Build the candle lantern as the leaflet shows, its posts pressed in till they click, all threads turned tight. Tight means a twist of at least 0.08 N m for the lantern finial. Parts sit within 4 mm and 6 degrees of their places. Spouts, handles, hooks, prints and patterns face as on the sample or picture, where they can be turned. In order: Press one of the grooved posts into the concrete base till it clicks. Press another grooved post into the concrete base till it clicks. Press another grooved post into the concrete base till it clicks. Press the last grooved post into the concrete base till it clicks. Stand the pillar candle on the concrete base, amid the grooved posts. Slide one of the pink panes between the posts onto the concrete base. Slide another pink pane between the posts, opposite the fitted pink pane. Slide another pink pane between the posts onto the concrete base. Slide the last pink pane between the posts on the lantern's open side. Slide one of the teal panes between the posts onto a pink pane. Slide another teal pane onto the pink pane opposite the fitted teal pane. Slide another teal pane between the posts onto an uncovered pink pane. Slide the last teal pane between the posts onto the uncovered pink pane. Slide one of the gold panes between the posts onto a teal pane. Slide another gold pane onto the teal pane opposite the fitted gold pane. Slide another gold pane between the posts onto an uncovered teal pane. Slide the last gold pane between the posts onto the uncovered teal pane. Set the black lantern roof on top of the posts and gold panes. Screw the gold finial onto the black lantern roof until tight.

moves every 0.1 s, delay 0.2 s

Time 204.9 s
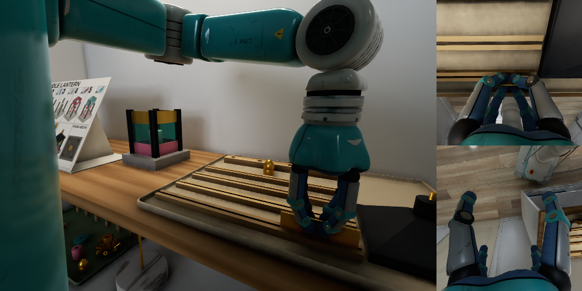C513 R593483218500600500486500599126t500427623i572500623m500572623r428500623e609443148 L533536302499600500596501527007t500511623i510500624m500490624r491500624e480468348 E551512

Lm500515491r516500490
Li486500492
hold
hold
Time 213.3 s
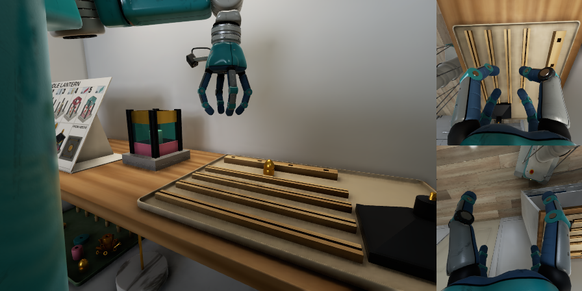C513 R593483218500600500486500599126t500427623i572500623m500572623r428500623e609443148 L509503351499600500476500597047t500531623i531500623m500470623r470500623e435456348 E551512

L549510458
L549510459
L549511458499499500500
L549511458
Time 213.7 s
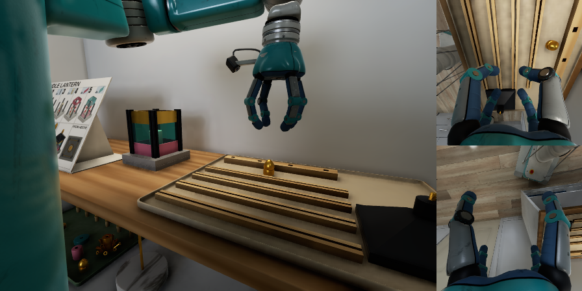C513 R593484218500600500486500599126t500427623i572500623m500572623r428500623e609443148 L531509332499600500475500597047t500531623i531500623m500470623r470500623e458459351 E551512

L548511458
L548510459
L545510462
L539510466
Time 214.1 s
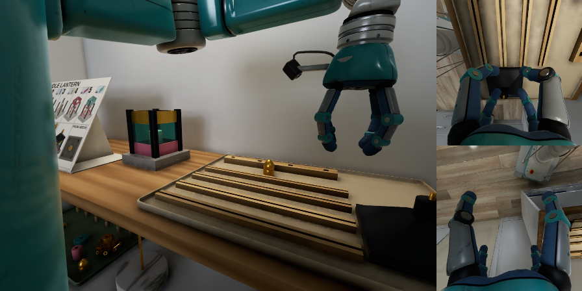C513 R593484218500600500486500599126t500427623i572500623m500572623r428500623e609443148 L552514313499600499474500597047t500531623i531500623m500470623r470500623e484463346 E551512

L525512477
L512512488
L503507496500499499500
L500502499
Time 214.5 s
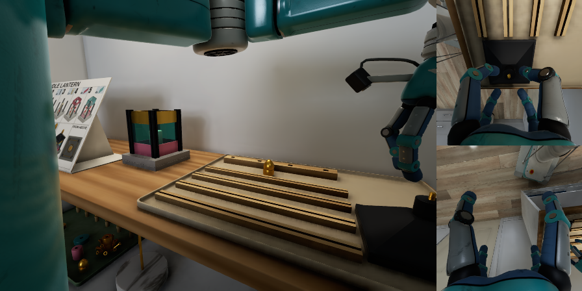C513 R593484218500600500486500599126t500427623i572500623m500572623r428500623e609443148 L567519301499600500474500597047t500531623i531500623m500470623r470500623e502466335 E551512

hold
hold
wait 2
L499508500t500498499i496500499m500504499r503500499
L499518500t500492497i487500496m500513496r512500496
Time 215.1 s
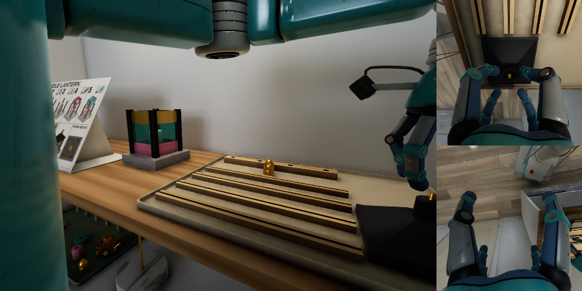C513 R593484218500600500486500599126t500427623i572500623m500572623r428500623e609443148 L567521301499600500473500596047t500531623i531500623m500470623r470500623e504468335 E551512

L499520500t500496500i495500500m500505500r505500500
L500514500i497500501m500503501r503500501
L499508499t500499502i499500502m500501502r501500502
Lt500497501i496500501m500504501r503500501
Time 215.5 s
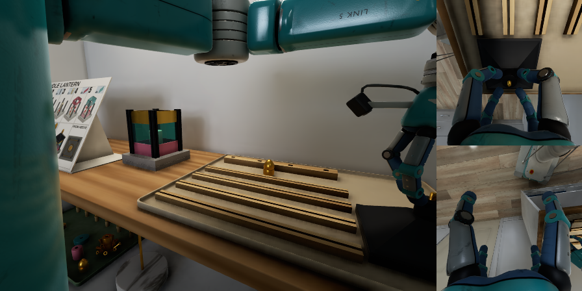C513 R593484218500600500486500599126t500427623i572500623m500572623r428500623e609443148 L567527301499600499473500596034t500525621i523500621m500477621r477500621e504471335 E551512

Lt500496500i495500500m500505500r504500500
Lt500495500i494500500m500506500r505500500
Lt500495500i494500500m500506500r505500500
Lt500495500i494500500m500501500r505500500
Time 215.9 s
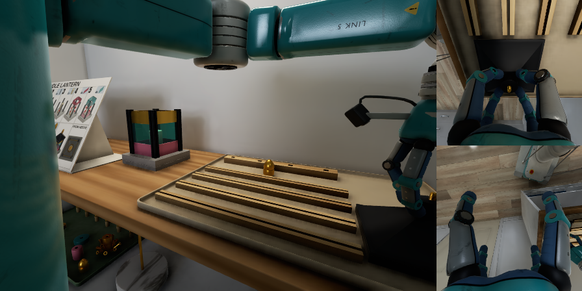C513 R593484218500600500486500599126t500427623i572500623m500572623r428500623e609443148 L567530301499600499473500596031t500523623i521500623m500479624r478500623e504472335 E551512

Lt500495500i499500499m500500499r500500499
Lt500492496i487500493m500514493r513500494
Lt500485491i476500485m500527485r524500486
Lt500479486i468500478m500534477r532500479
L500496500m500532479
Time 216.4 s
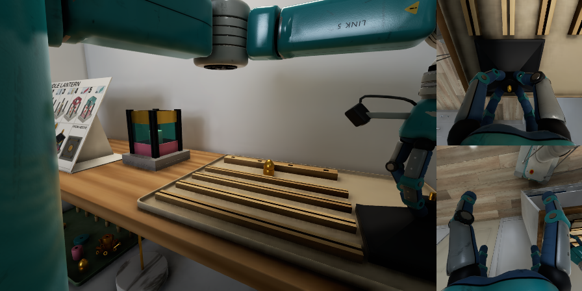C513 R593484218500600500486500599126t500427623i572500623m500572623r428500623e609443148 L567530301499600499473500596025t500519624i518500624m500480624r480500624e504472335 E551512

L500488499t500480488r530500480
L498478500
L489469508
L479465517
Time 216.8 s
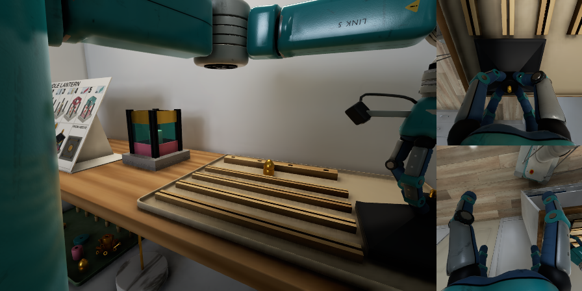C513 R593484218500600500486500599126t500427623i572500623m500572623r428500623e609443148 L567528301499600499473500596021t500517622i516500623m500483623r482500622e504471335 E551512

L467468527500501500500
L458473534
L454478538
L453480539e446489518
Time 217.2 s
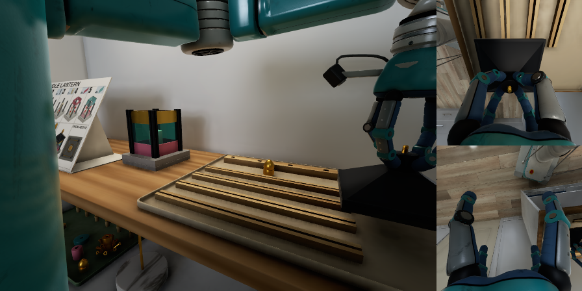C513 R593484218500600500486500599126t500427623i572500623m500572623r428500623e609443148 L559515308500600500474500596021t500517622i516500623m500483623r482500622e494464341 E551512

L453481540e445487513
L453481540500501500500
L453481539
L453482539
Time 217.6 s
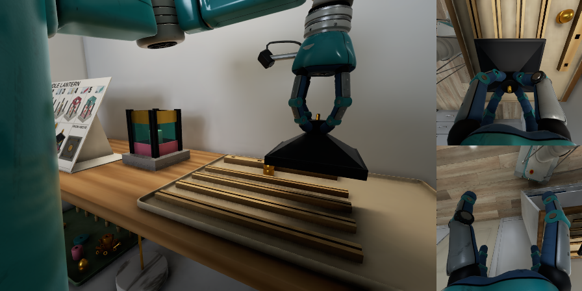C513 R593483218500600500486500599126t500427623i572500623m500572623r428500623e609443148 L539507326500600500474500597021t500517622i516500623m500483623r482500622e470459349 E551512

L453481540i470499479r530499480
L453481539
L453481539501501501500
L453482539i470499480r530499480
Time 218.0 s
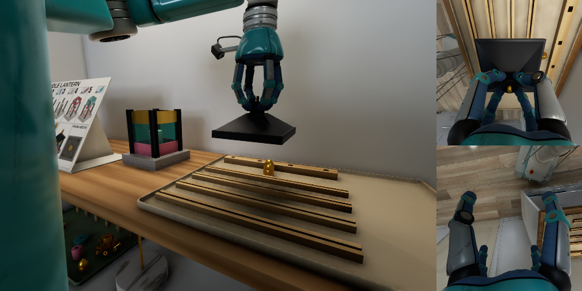C513 R593484218500600500486500599126t500427623i572500623m500572623r428500623e609443148 L518499344500600499475501597021t500517622i516500623m500483623r482500622e447456350 E551512

L453481539
L453481540
L453482539500501500500
L452481540i470499480r530499480
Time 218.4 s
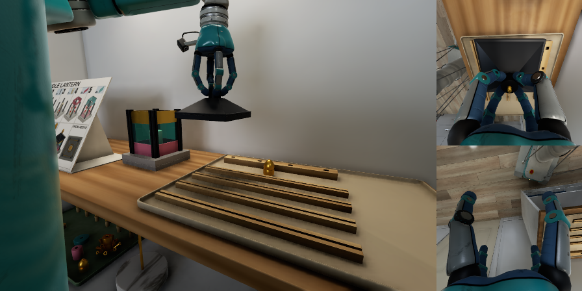C513 R593484218500600500486500599126t500427623i572500623m500572623r428500623e609443148 L498492362499600500476500597021t500517622i516500623m500483623r482500622e430454345 E551512

L453481539i470499480r530499480
L453482539i470499480r530499480
L453483539i470499480r530499480
L454485538i470498480r530498480
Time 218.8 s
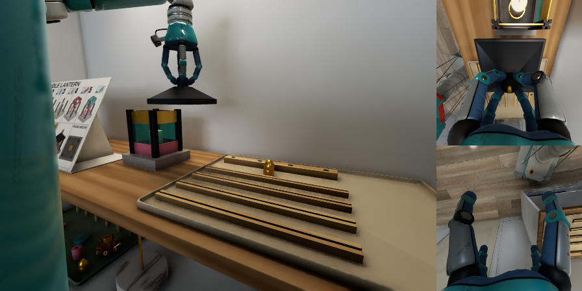C513 R593483218500600500486500599126t500427623i572500623m500572623r428500623e609443148 L480485377499600499476501597021t500517622i516500623m500483623r482500622e421452341 E551512

L460496533501501500500i470498480r530498480
L469507526i470498480r530498480
L482515515500501501500i470498480r530498480
L495517505i470498480r530498480
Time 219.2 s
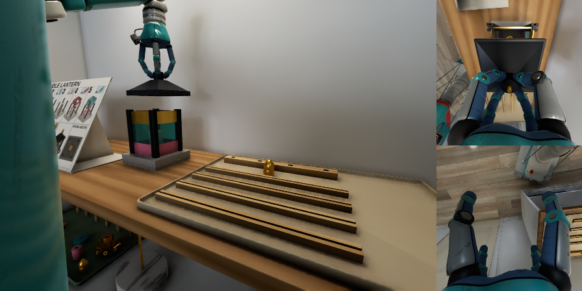C513 R593483218500600500486500599126t500427623i572500623m500572623r428500623e609443148 L458479396500600499477501597021t500517622i516500623m500483623r482500622e420452341 E551512

L500510500i470498480r530498480
L500502499i470498480r530498480
Li470498480r530498480
Li470498480r530498480
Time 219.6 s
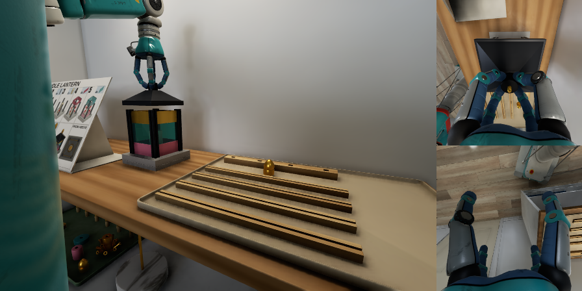C513 R593483218500600500486500599126t500427623i572500623m500572623r428500623e609443148 L454486400499600499478501597021t500517622i516500623m500483623r482500622e420454341 E551512

Li470498480r530498480
L499500499i470498480r530498480
L499502500499499499500i470498480r530498480
L499502500i470498480r530498480
L499502499i470498480r530498480
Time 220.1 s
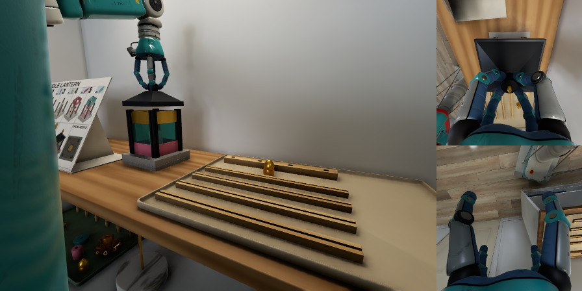C513 R593483218500600500486500599126t500427623i572500623m500572623r428500623e609443148 L454487400499600499478501597021t500517622i516500623m500483623r482500622e419454341 E551512

L499503499i470498480r530498480
L499505499i470498480r530498480
L500505500i470498480r530498480
L500504500i470498480r530498480
